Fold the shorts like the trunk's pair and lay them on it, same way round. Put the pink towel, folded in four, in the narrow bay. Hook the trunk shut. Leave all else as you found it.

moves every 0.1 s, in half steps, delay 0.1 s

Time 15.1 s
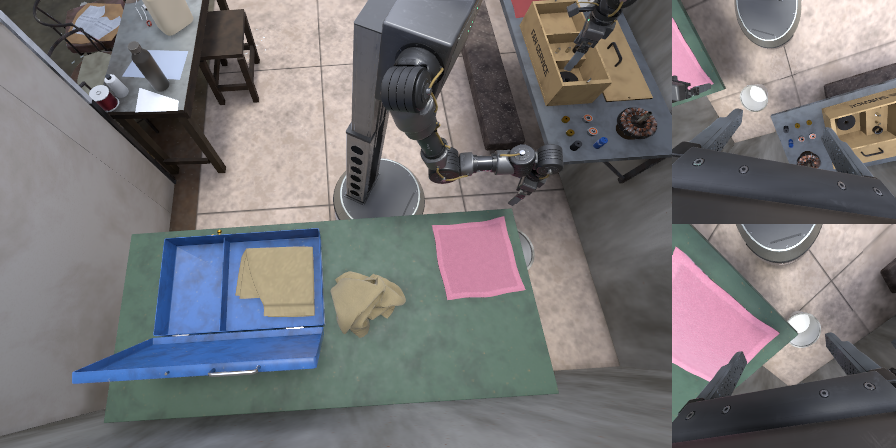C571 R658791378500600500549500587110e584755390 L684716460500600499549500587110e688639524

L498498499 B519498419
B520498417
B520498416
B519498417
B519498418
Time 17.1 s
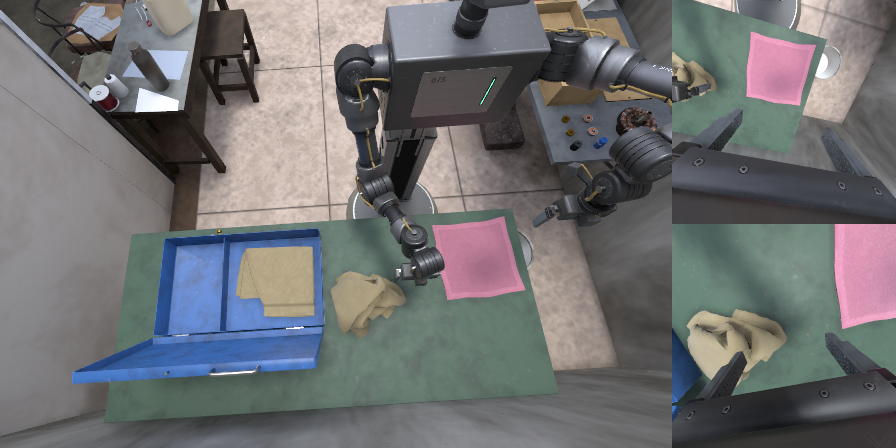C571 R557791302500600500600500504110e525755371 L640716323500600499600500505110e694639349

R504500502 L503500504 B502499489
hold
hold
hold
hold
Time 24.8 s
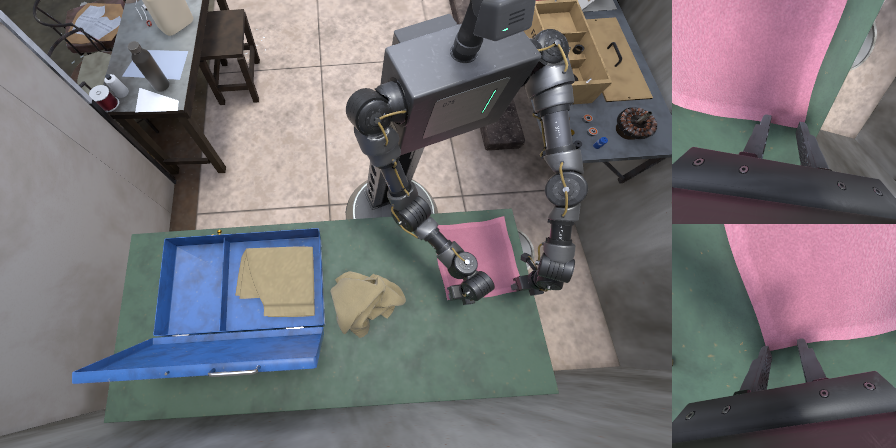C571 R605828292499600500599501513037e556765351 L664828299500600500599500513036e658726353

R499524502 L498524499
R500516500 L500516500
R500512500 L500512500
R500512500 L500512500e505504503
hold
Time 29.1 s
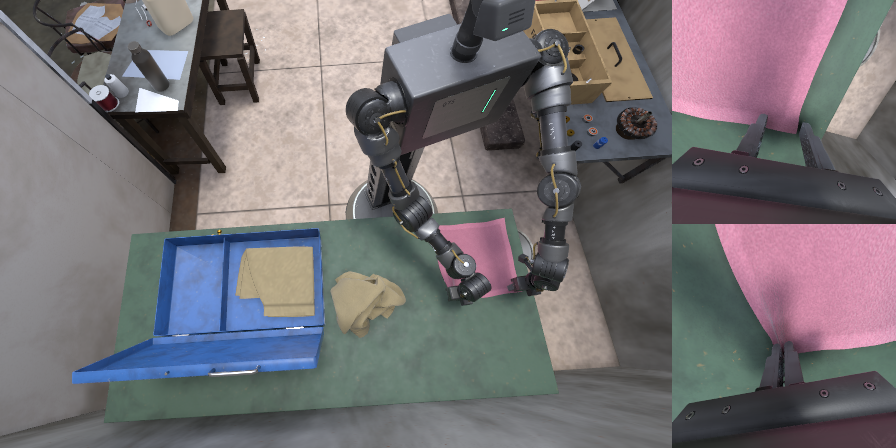C571 R605833292500600500599500513004e557764351 L664830299500600500599500512046e656728353

L478520495
L490516497
L498512499
hold
hold
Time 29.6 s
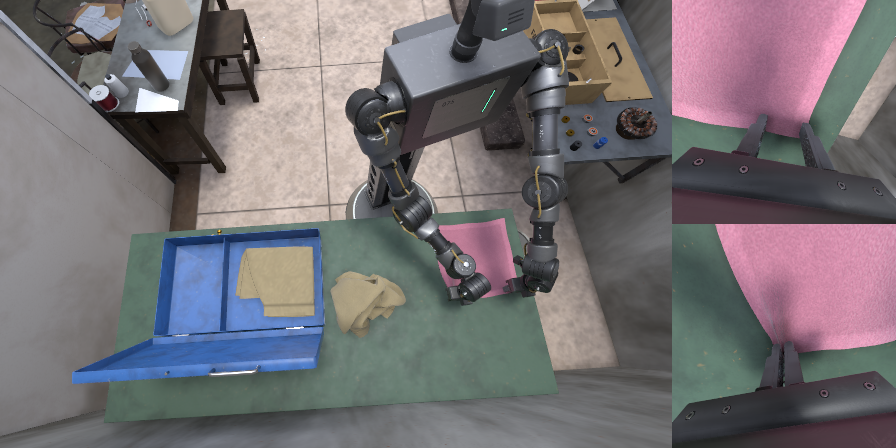C571 R605833292500600500599500513004e557764351 L660833298500600500599500512046e649733355

hold
L494506499500500500490
L487506500500500500490
L480506499500500500490
L480506499500500500490
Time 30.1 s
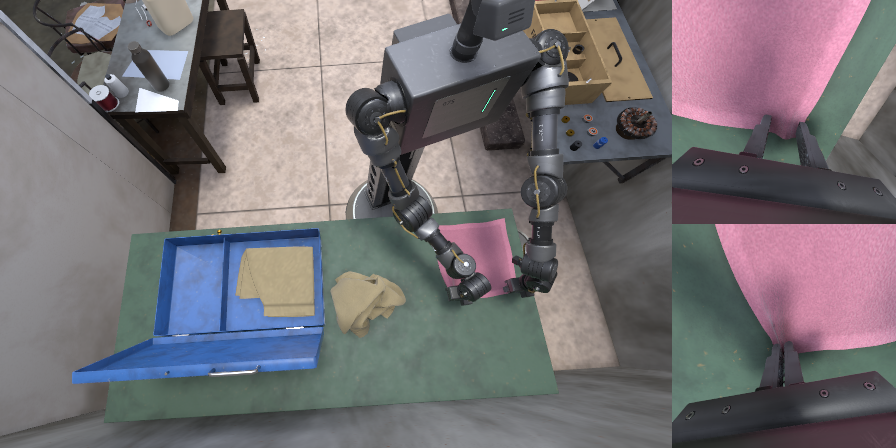C571 R605833292500600500599500513004e557764351 L659833298500600500599500512032e648733355

L478506500500500500490
L479506501502500501490
L486506502502500501490
L495506502500500500492
L497506501500500500494
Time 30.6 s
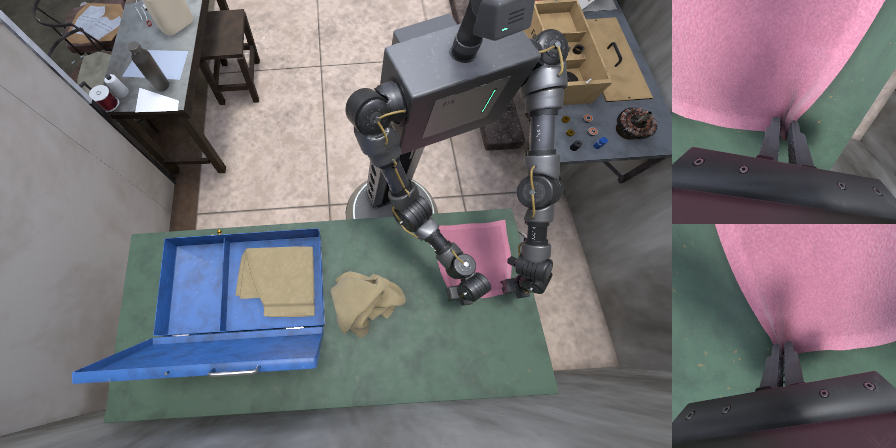C571 R605833292500600500599500513004e557764351 L655833298500600500599500513007e645733355

hold
hold
hold
R499494506498500499500 L502502513500498500500e535480493
R498482512 L500486518498500499490e572458488
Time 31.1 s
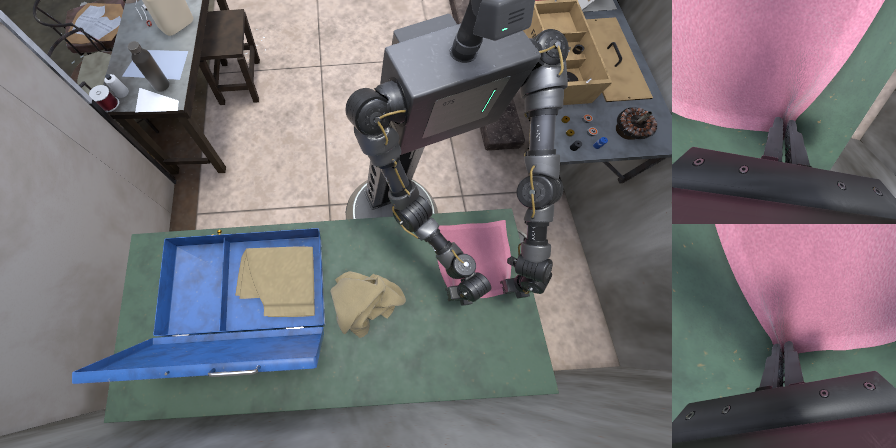C571 R605833292500600500599500513004e557764351 L655833298500600500599500513006e645733355

R499472515496500500500 L499472520497502501500
R500460518496500500500 L498456517496502500500
R500452527494500499500 L500446522496500500500
R498452530492500498500 L499446529494500499500
R497458537492500498500 L498454535491500500500
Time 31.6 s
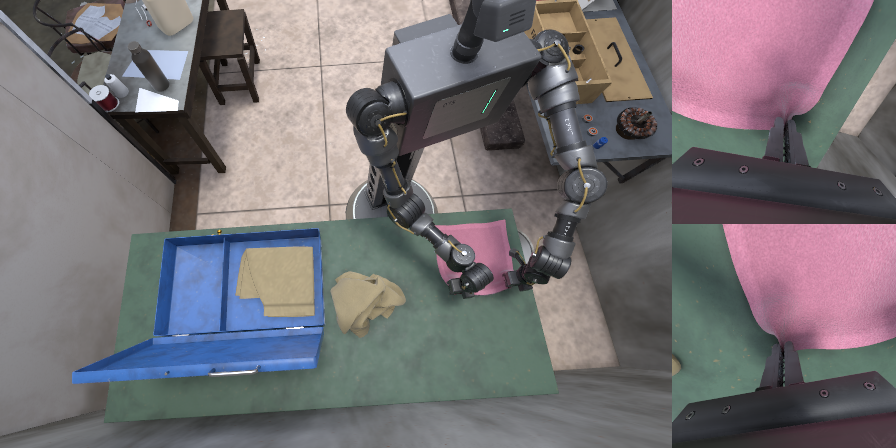C571 R605824297500600495599500513004e553769355 L655825303501600496599500512004e667721354

R498464539492500498500 L498462539491500500500
R499464540491502500500 L499464540491500500500
R498466539491500500500 L498464539491500500500
R498464539492500498500 L497464541491500500500
R498470544490500497500 L495468545489500499500
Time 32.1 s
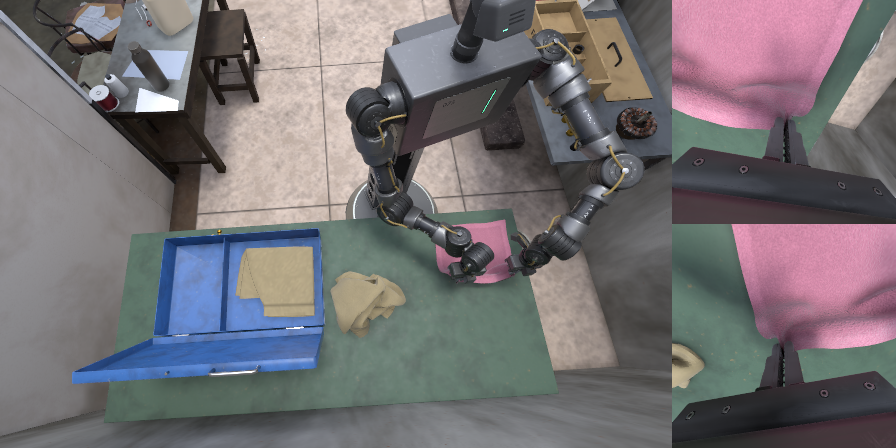C571 R605815306501599487599500512004e544774360 L655815312501599487599500513004e686714360

R498476551488500498500 L498476551488500498500
R499480558488500498500 L497482557488500498500e543490529
R498482560488500498500 L498484560488500498500e540488527
R496482559488500498500 L498482560488500498500
R497482557488500498500 L496482559486500497500
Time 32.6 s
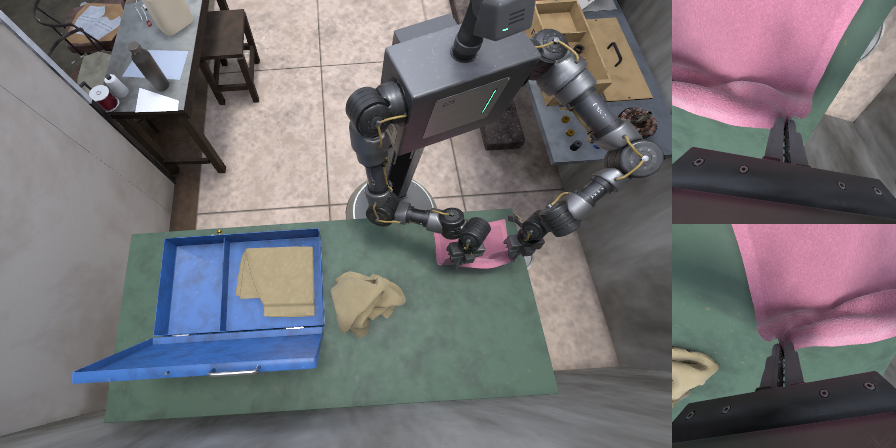C571 R604809320503597476599500512004e534776360 L654809326503597476599500513004e698711367

R498490555485500499500 L496490555486500497500
R499504554483500498500 L499506554483500498500
R498514551481500497500 L499516554483500498500
R498516551483500498500 L497518553481502497500
R498516551483500498500 L497516550481500497500
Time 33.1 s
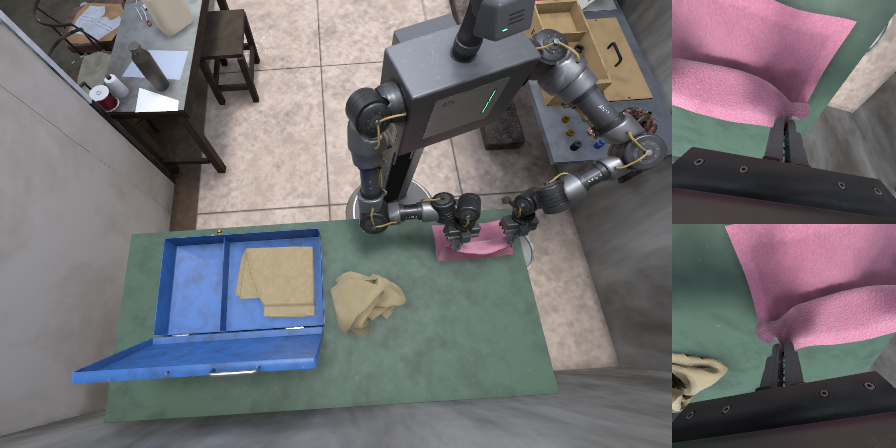C571 R604809333504592462599500512004e526775353 L654809339505593463599500512004e705714375

R500518552483500498500 L498518551480500499500e525540551
R499522549484500496500 L497522548480500499500e528542559
R498530546486500497500 L498530546483500498500e528546567
R498532539488500498500 L497532541485500499500e526544567
R499530533489500499500 L497528532488500498500e520542562
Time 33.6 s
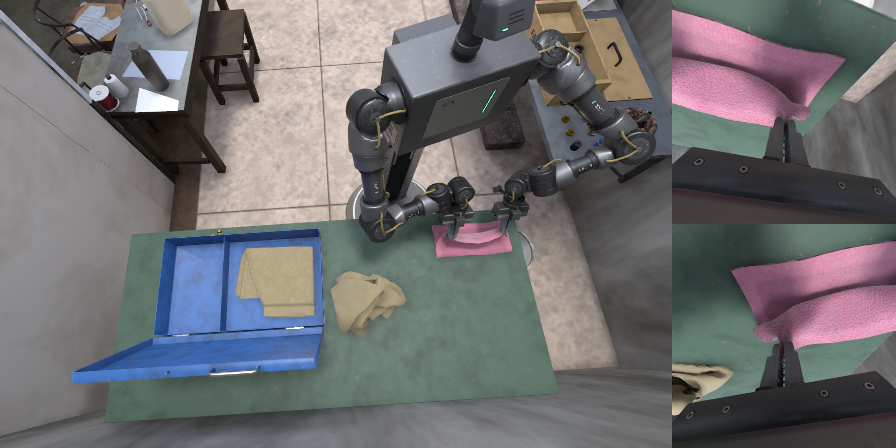C571 R603815345506586449599500512004e528769343 L653815351506586450599500513004e711724387

R499524529492500498500 L498522526489500499500e507538547
R499524529492500498500 L496522525489502499500e494540529
R499526529492500498500 L498524526489502499500e482548518
R500526530491500500500 L500524525488500498500e475558518
R500518522494500499500 L503518515
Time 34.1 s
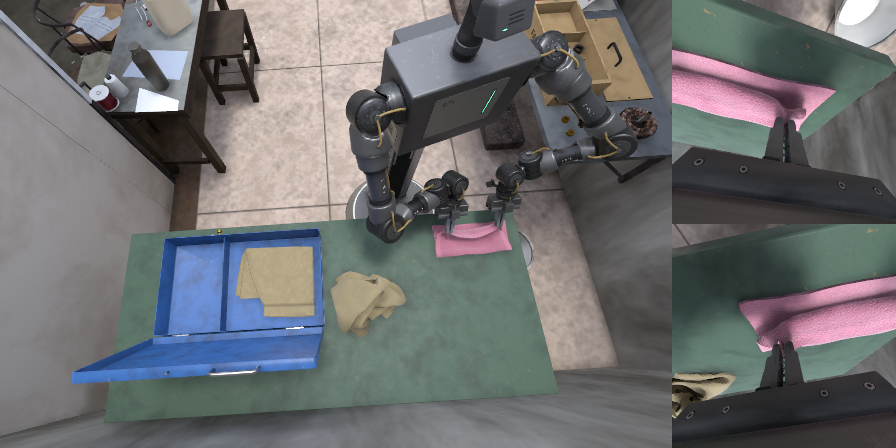C571 R603821353507581442599500512004e535767341 L652821359507582443599501512004e712735398

L503508506
L501502498
R498500499500500500500 L499500497498500499500
R498500499
hold
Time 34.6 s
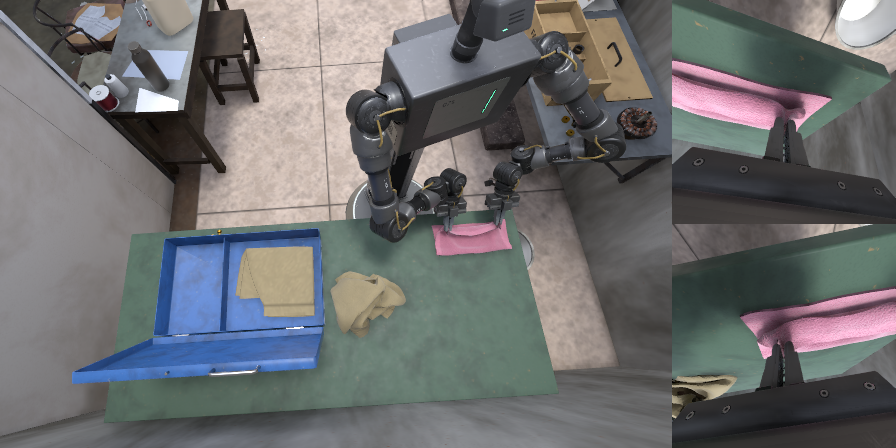C571 R603823355507580440599500512004e537766342 L653823361507580440599500512004e710741400

hold
hold
hold
R500508513491502500500 L497508510492502498500e483536520
R498518526481502497500 L497516523483502498500e470568550
R499520536477502497500 L500522534475502496500e465582576
